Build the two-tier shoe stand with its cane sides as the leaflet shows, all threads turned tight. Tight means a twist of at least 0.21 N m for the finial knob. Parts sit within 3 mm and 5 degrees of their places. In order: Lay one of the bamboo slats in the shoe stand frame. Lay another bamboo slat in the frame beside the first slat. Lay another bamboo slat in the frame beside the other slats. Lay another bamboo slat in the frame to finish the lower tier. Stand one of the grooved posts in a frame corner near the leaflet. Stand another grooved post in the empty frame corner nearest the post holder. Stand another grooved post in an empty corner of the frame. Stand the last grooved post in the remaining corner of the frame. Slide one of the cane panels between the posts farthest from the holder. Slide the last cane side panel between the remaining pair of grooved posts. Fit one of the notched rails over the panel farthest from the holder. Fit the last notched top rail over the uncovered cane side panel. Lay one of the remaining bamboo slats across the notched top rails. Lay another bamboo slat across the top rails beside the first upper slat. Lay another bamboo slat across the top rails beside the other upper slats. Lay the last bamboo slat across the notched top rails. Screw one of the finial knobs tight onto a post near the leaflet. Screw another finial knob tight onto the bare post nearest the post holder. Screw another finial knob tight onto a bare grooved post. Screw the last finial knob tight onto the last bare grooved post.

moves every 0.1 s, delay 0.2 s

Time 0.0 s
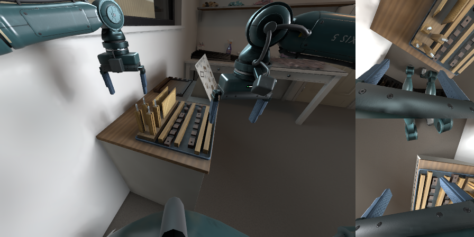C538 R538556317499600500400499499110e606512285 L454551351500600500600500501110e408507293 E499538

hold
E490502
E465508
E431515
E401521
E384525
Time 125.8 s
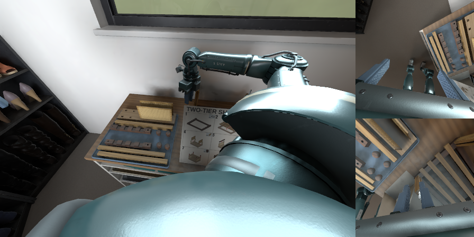C547 R507601374501600500559500581022e573543340 L384547294500600500575501566110e387503220 E458547

R442519513501482501500
R443518513500481500500
R444518512500482500500
R449516511501484501500
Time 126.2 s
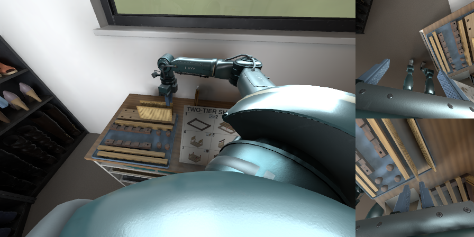C547 R481609379501600499534500594022e548549347 L384547294500600500575501566110e387503220 E458547

R462512509501488501500
R476507507501492501500
R489504504
hold
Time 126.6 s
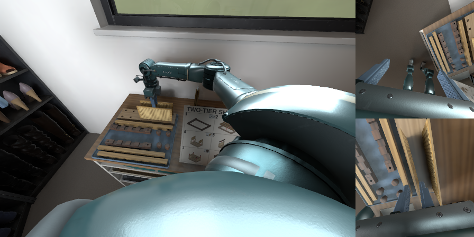C547 R464614383500600500515500599022e529552347 L384548294500600500575500566110e387503220 E458547

hold
hold
R501508500
R501517500
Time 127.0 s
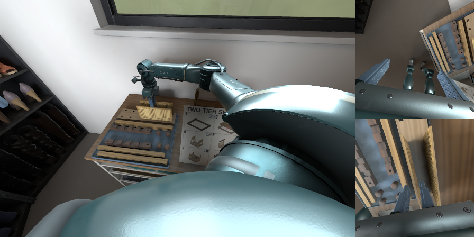C547 R463615383500600500515500599022e529552347 L384547294500600500575500566110e387503220 E458547

R500524500
R500527500
R500523500
R501516500
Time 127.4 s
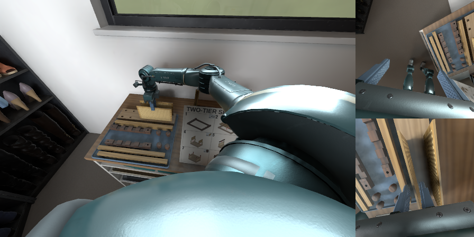C547 R463624383500600500515500599022e528556346 L384548294500600500575500566110e387503220 E458547

R500508500500500500500
R500503500
hold
hold
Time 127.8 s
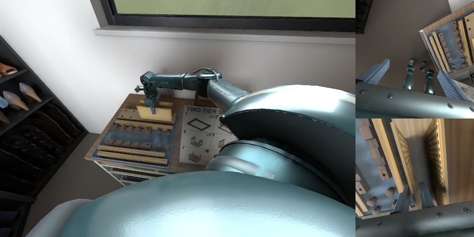C547 R464629383500600500515500599022e527558346 L384548294500600500575500566110e387503220 E458547

R500500500500500500478
hold
hold
hold
hold
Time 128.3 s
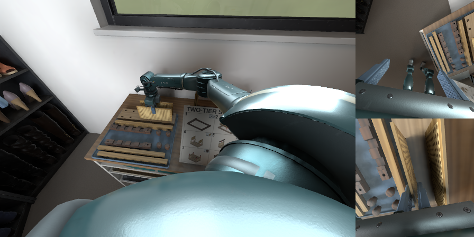C547 R464629383500600500515500599004e527558346 L384548294500600500575500566110e387503220 E458547

hold
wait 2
R500488500
R501474500
R503458500500501500500
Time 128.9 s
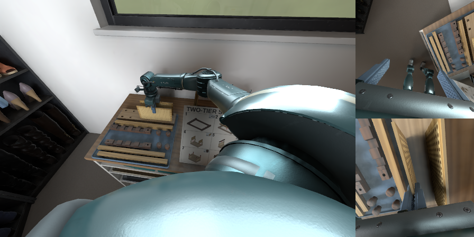C547 R464627383500600500515500599003e527557346 L384548294500600500575500566110e387503220 E458547

R508448500500502499500
R517443501500505499500
R526443502500508500500
R533446502499510500500e532475502
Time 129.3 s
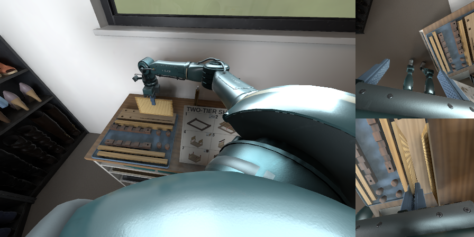C547 R467606383500600501519499598003e534548348 L384548294500600500575500566110e387503220 E458547

R539451502499512500500
R547462503499514500500
R555474503500516500500
R561484503500519500500
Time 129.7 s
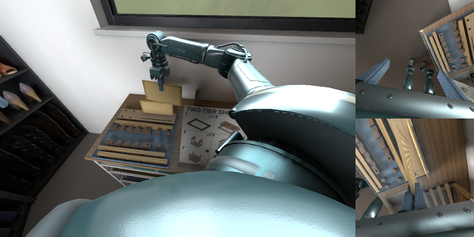C547 R484585384500600500536500593003e549540348 L384548294500600500575500566110e387503220 E458547

R563491504499520499500
R563494504499519499500
R562494504500519500500
R563494503500519500500
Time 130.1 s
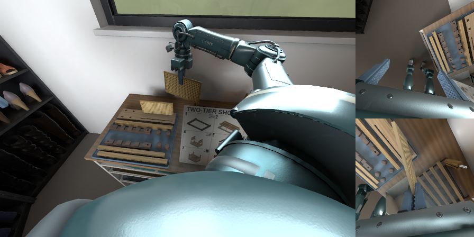C547 R511580386500600500561500580003e570538342 L384548294500600500575500566110e387503220 E458547

R563494503499519500500
R563494504500519500500
R563494505500519499500
R563493504500519499500
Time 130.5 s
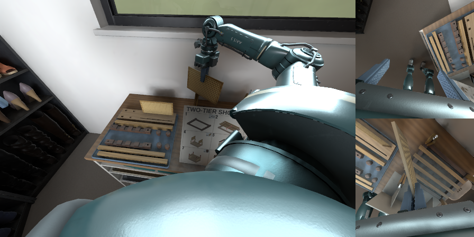C547 R539577387499600500581500559003e587538331 L384548294500600500575500566110e387503220 E458547

R563493504500519500500
R563494504500519500500
R563494504500519500500
R562493504500519499500
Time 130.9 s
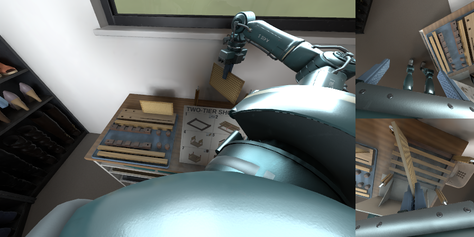C547 R566574388500600500594500533003e596537322 L384548294500600500575500566110e387503220 E458547

R563494504500520499500e508501491
R563494504500520499500e504503495
R561497504501518500500
R553510504500516499500
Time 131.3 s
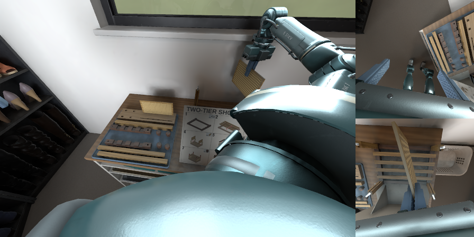C547 R594572390499600500600501504003e600537318 L384548294500600500575500566110e387503220 E458547

R543522504500513499500
R525525503500507499500
R510521501501503499500
R502513500
